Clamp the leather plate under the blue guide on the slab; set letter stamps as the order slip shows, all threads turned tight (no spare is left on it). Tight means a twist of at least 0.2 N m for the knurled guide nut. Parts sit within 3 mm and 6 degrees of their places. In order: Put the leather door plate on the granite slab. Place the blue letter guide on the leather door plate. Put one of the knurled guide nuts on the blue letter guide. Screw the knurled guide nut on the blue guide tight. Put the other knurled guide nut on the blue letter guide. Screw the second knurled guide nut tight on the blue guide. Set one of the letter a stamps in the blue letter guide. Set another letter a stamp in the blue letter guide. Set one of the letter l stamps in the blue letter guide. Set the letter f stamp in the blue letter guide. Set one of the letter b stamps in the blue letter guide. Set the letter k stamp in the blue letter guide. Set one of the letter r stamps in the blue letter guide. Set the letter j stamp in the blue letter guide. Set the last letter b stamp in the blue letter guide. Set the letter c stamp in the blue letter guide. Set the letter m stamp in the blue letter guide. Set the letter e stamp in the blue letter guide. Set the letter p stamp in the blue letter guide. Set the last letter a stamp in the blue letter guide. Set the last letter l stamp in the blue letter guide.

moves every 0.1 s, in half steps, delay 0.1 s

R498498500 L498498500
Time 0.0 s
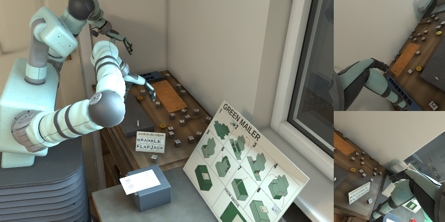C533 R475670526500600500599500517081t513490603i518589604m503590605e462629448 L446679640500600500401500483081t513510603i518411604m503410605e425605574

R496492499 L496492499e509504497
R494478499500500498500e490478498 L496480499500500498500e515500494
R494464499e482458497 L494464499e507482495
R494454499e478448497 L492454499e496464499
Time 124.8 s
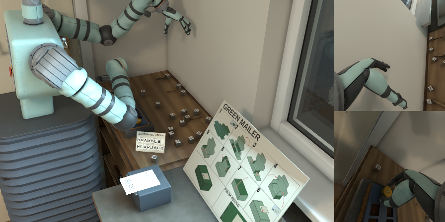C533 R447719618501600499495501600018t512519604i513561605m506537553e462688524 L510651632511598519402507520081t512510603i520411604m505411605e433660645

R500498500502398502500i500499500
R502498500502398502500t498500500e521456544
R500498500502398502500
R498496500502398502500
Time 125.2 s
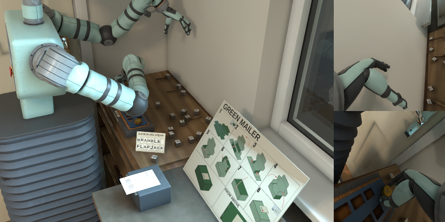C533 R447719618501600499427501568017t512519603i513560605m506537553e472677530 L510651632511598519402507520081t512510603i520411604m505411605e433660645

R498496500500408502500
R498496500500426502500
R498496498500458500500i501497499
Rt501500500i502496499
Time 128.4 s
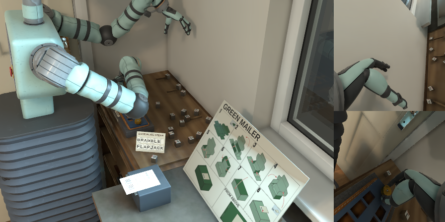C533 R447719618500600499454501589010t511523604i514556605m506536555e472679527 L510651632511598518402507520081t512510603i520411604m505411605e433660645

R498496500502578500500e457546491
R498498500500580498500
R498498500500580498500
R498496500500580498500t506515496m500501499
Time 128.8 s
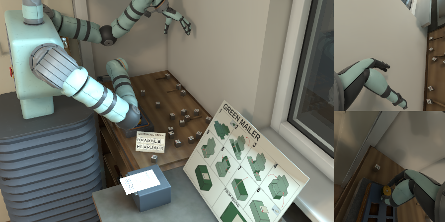C533 R447719618500600500512500599011t511523604i514556605m506537553e463688524 L510652632511598518402507520081t512510603i520411604m505411605e433660645

R498496500500574498500
R498496500498546500500
R498496500498516500500
R498498500t508516495i500488496
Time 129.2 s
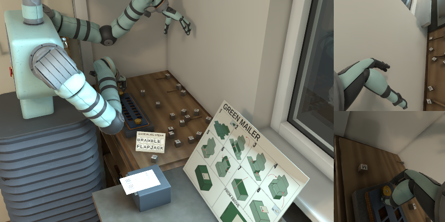C533 R447718618500600500558500582012t510523604i514556605m506538553e449696528 L510651632511598518402507520081t512510603i520411604m505411605e433660645

hold
Rt506512497i500491497
Rt502504499i501497499
Rt499499500i501500500
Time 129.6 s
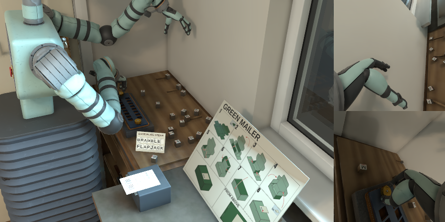C533 R447719618500600500558500581012t511523604i513556605m506538553e448696529 L510651632511598519402507520081t512510603i520411604m505411605e433660645

Rt500499500i501501500
Rt500498500i500502500
Rt500498500i500502500
Rt500497500i500503500
Ri500501500
Rt502497500i500501500m500499504
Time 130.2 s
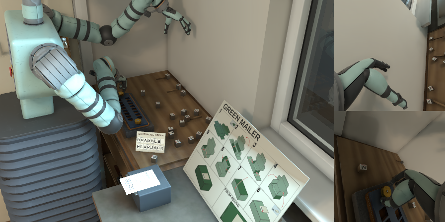C533 R447719618500600500558500581018t510519604i514560605m506538553e448696529 L510651633511598518402507520081t512510603i520411604m505411605e433660645

Ri499501500m500498506
Ri499502501m500498506
Rt502500501m500500505
R498496498500496500500m500500504
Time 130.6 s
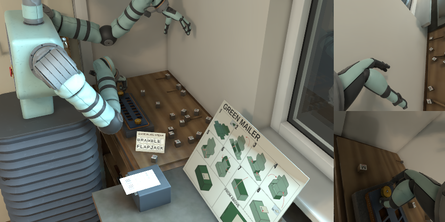C533 R447719618500600500558500581019t511516604i513561605m506536559e448696529 L510651633511598518402507520081t512510603i520411604m505411605e433660645

R498498500500474500500t501500500
R498498500500448500500
R500498498500428500500
R500496498500418500500
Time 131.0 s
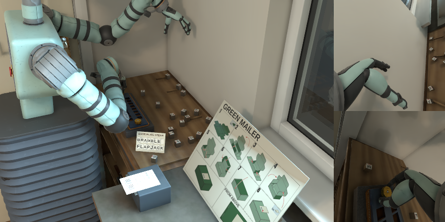C533 R447719618500600500535500594020t513517604i513562606m506536562e454693527 L510651633511598518402507520081t512510603i520411604m505411605e433660645

R500496498500422500500
R498496500500436500500
R498496500500462502500
hold
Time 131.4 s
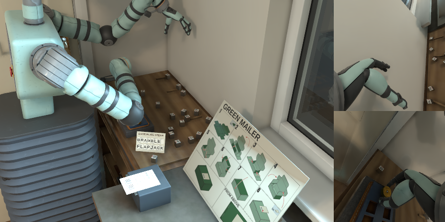C533 R447719618501600500484501599020t513517604i513562606m506536562e468683525 L511652632511598518402507520081t512510603i520411604m505411605e433660645

hold
hold
Rt500502500i500496499
R498498498502500500500t500508500i500494499
Rt500511500i500495500
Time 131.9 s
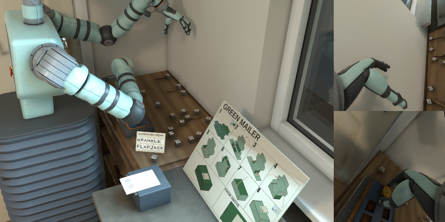C533 R447718618501600499481501598019t513517604i513561605m506536562e469682525 L510651632511598518402507520081t512510603i520411604m505411605e433660645

Ri500496500
Rt500500499i500501500
Rt501511496i502488496m500500499
Rt502524491i503476491m500500497
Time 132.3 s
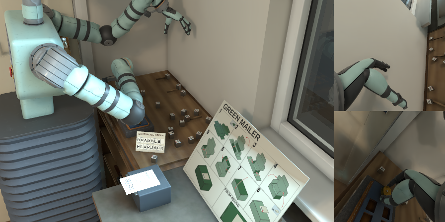C533 R447718618500600500481500598013t513521604i513558605m506536562e469683524 L510651632511598519402507520081t512510603i520411604m505411605e433660645

R498498500500502500500t504532486i505469485
R498496500500512500500m500500497
R498496500500524500500t504533485m500500497
R498496500500530500500t503532485
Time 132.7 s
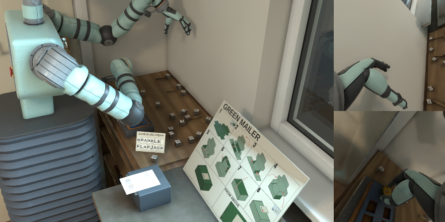C533 R447719618500600500488500599010t513523604i513555604m506536558e468683524 L510652632511598518402507520081t512510603i520411604m505411605e433660645

R498496500500530500500i505471486m500500497
R498496500500530500500t506532485
R500496500500532500500
R500496500500532500500m500500498
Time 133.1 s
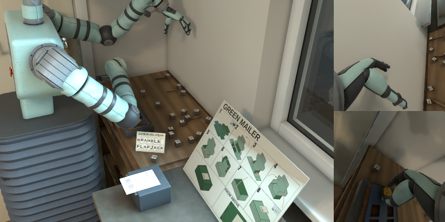C533 R447719618500600500511500599010t509523604i514555604m506536555e464687524 L510651632511598518402507520081t512510603i520411604m505411605e433660645

R500496500500530498500
R500496498500530498500t511532485m500501498
R500496498500532500500
R500496498500532500500
